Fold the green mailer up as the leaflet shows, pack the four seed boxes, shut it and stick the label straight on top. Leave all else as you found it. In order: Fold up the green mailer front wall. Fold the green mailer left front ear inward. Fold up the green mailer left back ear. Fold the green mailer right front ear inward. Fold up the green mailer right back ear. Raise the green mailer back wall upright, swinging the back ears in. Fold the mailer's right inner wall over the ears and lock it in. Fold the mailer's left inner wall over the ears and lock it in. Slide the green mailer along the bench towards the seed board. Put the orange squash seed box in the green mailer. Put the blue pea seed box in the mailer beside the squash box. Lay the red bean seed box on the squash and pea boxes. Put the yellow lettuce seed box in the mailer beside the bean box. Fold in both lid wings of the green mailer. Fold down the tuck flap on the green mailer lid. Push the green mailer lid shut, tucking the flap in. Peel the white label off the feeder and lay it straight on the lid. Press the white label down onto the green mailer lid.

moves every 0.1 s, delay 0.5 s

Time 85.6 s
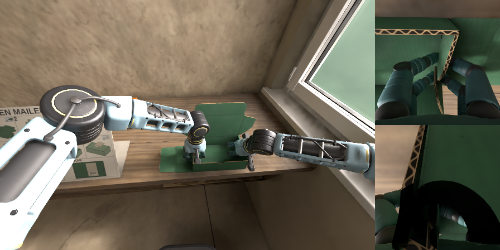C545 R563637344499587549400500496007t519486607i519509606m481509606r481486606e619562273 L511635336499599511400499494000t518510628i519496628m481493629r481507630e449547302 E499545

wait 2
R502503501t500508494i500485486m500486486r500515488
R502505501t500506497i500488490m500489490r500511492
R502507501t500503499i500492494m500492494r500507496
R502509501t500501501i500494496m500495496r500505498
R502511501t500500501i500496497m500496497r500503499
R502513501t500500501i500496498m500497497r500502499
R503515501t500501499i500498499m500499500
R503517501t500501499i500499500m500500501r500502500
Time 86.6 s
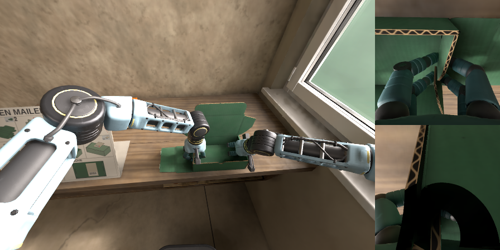C545 R563637344498587550400500496003t519488606i519507606m481507606r481489606e620562273 L511635336499599511400499494000t518510628i519496628m481493629r481507630e450547302 E499545

Rr500502500
Ri500499501m500500501 L502513499
Rt500501500r500502500
Ri500499500
Rr500501500
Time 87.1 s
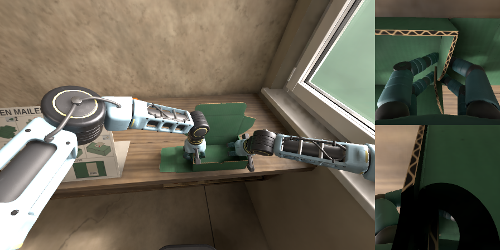C545 R563637345498587549400500496005t519486608i519507606m481508605r481487607e620562274 L511635336499599511400500494000t518510628i519496628m481493629r481507630e450547303 E499545

hold
Rt500501500
hold
R503512503t500504497i500494496m500495497r500507496
R503508503t500509493i500487489m500488490r500515489
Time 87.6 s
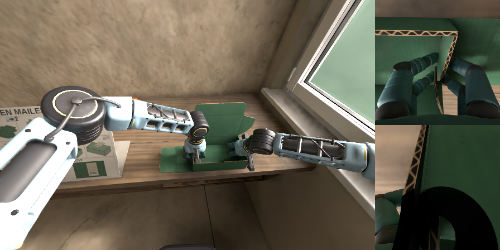C545 R563638344498589546400500495006t519486608i519508607m481509607r481486608e619562274 L511635337499599511400500494000t518509628i519496628m481493629r481507630e450547303 E499545

R503504503t500505497i500493495m500494495r500508495
R503500503t500499501i500501501m500501501r500499501e502498497
R503498503t500497501i500503501m500503501r500497501
R502497503i500502500m500502500r500498500
R502498502t500506497i500492495m500492495r500509495 L502512499
Rt500512492i500483487m500484488r500518487
Rt500516487i500479479m500479480r500522480
R502501501t500513489i500480480m500481481r500520481
Rr500519482
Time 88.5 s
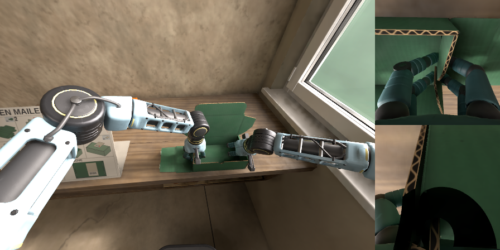C545 R563637344498588547400500496007t519485608i519509608m481509608r481486608e619561274 L511635336499599511400500494000t518509628i519496628m481493629r481507630e449547302 E499545

Rt500512490i500481481
hold
hold
R502503501t500510493i500483485m500484486r500516486
R502505501t500507495i500487489m500487490r500513490
R502507501t500505498i500490493m500491494r500509494
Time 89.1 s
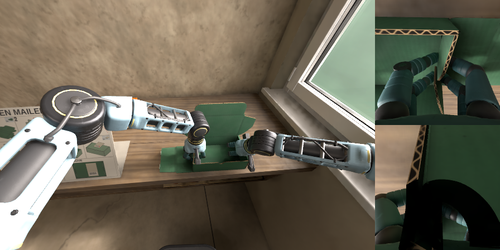C545 R563637344498587549400500496002t519488607i519507607m481507607r481489607e620561273 L511635336499599511400499494000t518510628i519496628m481493629r481507630e449547302 E499545

R502509501t500502499i500493496m500494496r500506496
R502511501t500502500i500495497m500495497r500505497
R502513501t500501500i500496498m500496498r500504498
R502515501i500497499m500497499r500503499
R502517501t500501500m500498499r500502499
Rt500501500i500498500r500502500 L502513499
Rm500499500
Rt500501500r500502500
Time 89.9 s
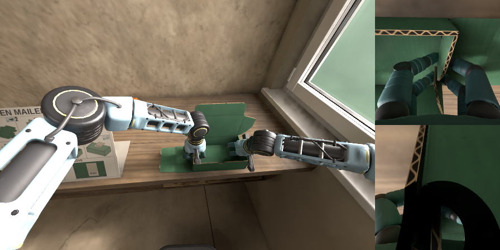C545 R563637345498587550400500496004t519487607i519507607m481508607r481488607e620561274 L511636336499599511400500494000t518510628i519496628m481493629r481507630e450548303 E499545

Ri500498499
R503515502
Rm500499500
Ri500499499
hold
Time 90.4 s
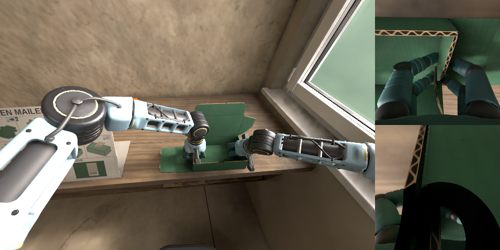C545 R563638345497588547400500495005t519486608i519508608m481508607r481487608e619562274 L511636337499599511400500494000t518509628i519496628m481493629r481507630e450548303 E499545

R503512502t500505497i500493495m500494496r500508495
R503508502t500510493i500486488m500487489r500515489
R502504502t500505497i500493495m500493495r500508495
R502501502t500499500i500501500m500501500r500499500
R502498502t500497500i500503500m500503500r500497500
R502497502t500497500r500497500
Rt500506497i500491494m500492495r500509495 L502512499
Rt500513492i500482486m500483487r500518487
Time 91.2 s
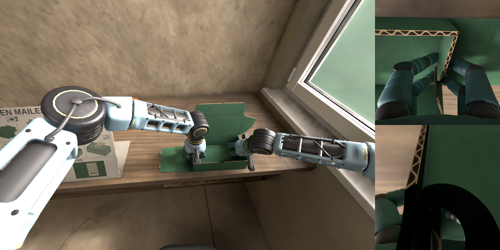C545 R563638344497589546400500495004t519487608i519507608m481507607r481487608e619561274 L511636336499599511400500494000t518509628i519496628m481493629r481507630e450548303 E499545

Rt500516487i500478478m500478479r500522479
Rt500513489i500480480m500480481r500520482
hold
hold
hold
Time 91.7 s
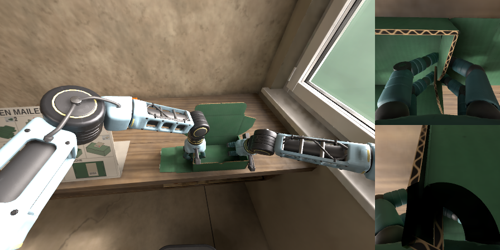C545 R563637344498587549400500496008t519485608i519509608m481510608r481486608e619561273 L511635336499599511400499494000t518510628i519496628m481493629r481507630e449547302 E499545

hold
R502503501t500511492i500483485m500483485r500517486
R502505501t500508495i500486489m500487489r500513490
R502507501t500506497i500489492m500490492r500510493
R502509501t500505498i500491494m500491494r500509495
R502511501t500504498i500492495m500492495r500507496
R502513501t500503498i500493495m500493495r500506496
R502516501i500494496m500494496 L502512499
R502517501t500503499i500494497m500495497r500505497
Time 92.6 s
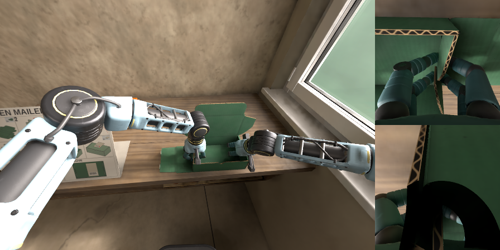C545 R563637344498587550400500496003t519488607i519507608m481507607r481489607e620562273 L511636336499599511400500494000t518510628i519496628m481493629r481507630e450547302 E499545

R502517501i500495497r500505498
Ri500495498 L502513499
Rt500503499m500496498
Rr500505499
hold
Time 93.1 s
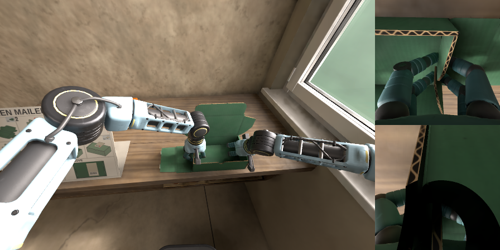C545 R563638345498587549400500495004t519488607i519507607m481508607r481488607e620562274 L511636336499599511400500494000t518509628i519496628m481493629r481507630e450548303 E499545

hold
R502511502t500506496i500490493m500491494r500510494
R502507502m500490493r500511493
R502503502t500502499i500497498m500497498r500504498
R502500502t500499500i500502500m500502500r500498500
R502499502t500498500i500502500m500502500
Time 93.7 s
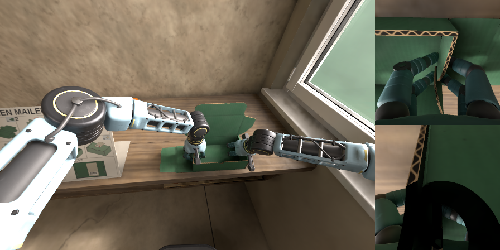C545 R563638345497588548400500495004t519487607i519507607m481508607r481487607e619562274 L511636337499599511400500494000t518509628i519496628m481493629r481507630e450548303 E499545

R502498502t500501500i500497499m500498499r500503499
Rt500508495i500487491m500488492r500513492 L502512499
R501500501t500513490i500480482m500481483r500520484
Rt500514488i500479479m500480480r500520481
Rt500513490m500481481r500519482
Ri500481480
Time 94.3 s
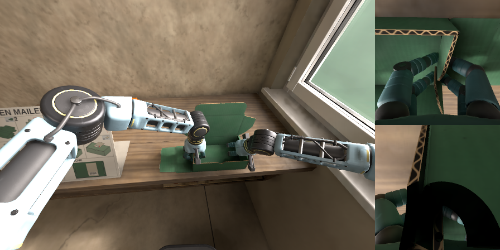C545 R563637344498587548400500496007t519486608i519509608m481510607r481486608e619562273 L511635336499599511400500494000t518509628i519496628m481493629r481507630e449547302 E499545

hold
Rt500512490
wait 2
R501503501t500510492i500483484m500484485r500516486
R501505501t500507495i500487489m500487490r500513490
R501507501t500505498i500490493m500491494r500509494
R502509501t500503499i500493495m500493496r500507496
R502511501t500502499i500494496m500495497r500505497
